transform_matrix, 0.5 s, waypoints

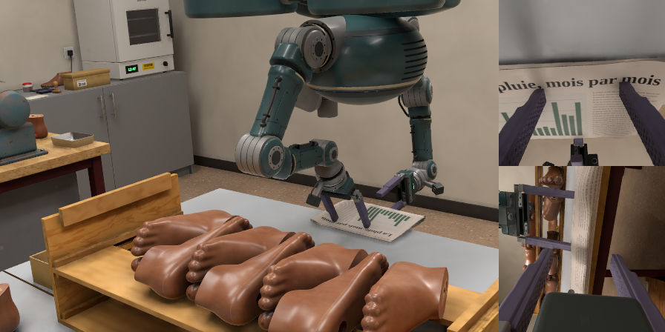R 20 -118 18, 1 99 -17, 0 -17 -99, 62. L 34 13 20, 2 -49 -87, 100 4 0, 80. Camera -797 1253 585, 66 -70 -27, -74 -67 -7
right matrix: 1.000 0.004 0.009 0.020 -0.008 -0.171 0.985 -0.118 0.005 -0.985 -0.171 0.018; gripper: 0.062
left matrix: -0.039 0.999 0.022 0.034 0.868 0.045 -0.495 0.013 -0.495 0.000 -0.869 0.020; gripper: 0.080

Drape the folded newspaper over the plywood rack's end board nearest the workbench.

right matrix: 1.000 0.003 0.008 0.021 -0.007 -0.173 0.985 -0.069 0.005 -0.985 -0.173 0.009
left matrix: -0.043 0.999 0.022 0.034 0.869 0.048 -0.493 0.013 -0.493 -0.002 -0.870 0.019
